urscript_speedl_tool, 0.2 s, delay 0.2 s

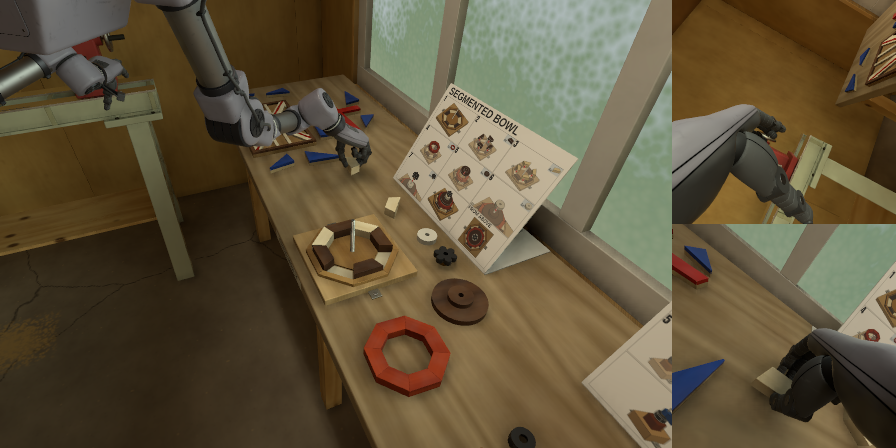R 44 638 1049, 1 100 0, 94 -1 34, 24, tips 15 27 124, 22 66 125, 5 66 125, -11 40 61, -27 38 55. L -637 458 1154, -36 77 52, -19 48 -86, 96, tips 15 12 123, 26 -105 124, 5 -106 125, -16 -106 122, -40 -102 103. Base. Camera 1461, 0 64 77, 100 1 0

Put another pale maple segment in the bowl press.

speedl(in_tool([-0.179, -0.150, -0.083, -0.03, 0.01, -0.66]), a=5) # right
rq_move(230) # right
set_thumb([0.000, 0.000, 0.000]) # right
set_index([0.000, 0.000, 0.000]) # right
set_middle([0.000, 0.000, 0.000]) # right
set_ring([0.000, 0.005, -0.007]) # right
set_little([0.000, 0.005, -0.009]) # right
speedl(in_tool([0.000, 0.000, 0.000, 0.00, 0.00, 0.00]), a=5) # left
rq_move(0) # left
set_thumb([0.000, 0.000, 0.000]) # left
set_index([0.000, 0.000, 0.000]) # left
set_middle([0.000, 0.000, 0.000]) # left
set_ring([0.000, 0.000, 0.000]) # left
set_little([0.000, 0.000, 0.000]) # left
set_base([0.000, 0.000, 0.00])
